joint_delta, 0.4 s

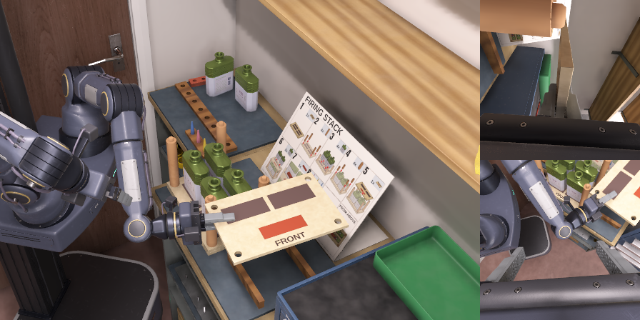R joints -9 -3 -33 81 12 100 -102, 350 -341 439, 10 54 -84, 98 -18 0, 110. L joints -50 82 2 67 65 -87 42, 584 -172 226, 95 30 3, -3 -1 100, 10. Torso joints 566. Base. Camera 789 -1114 1300, -14 73 -67, 98 20 1

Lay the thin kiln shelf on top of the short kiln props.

R500500500502500498499500 L510320479739401545573490 T501 B500500500
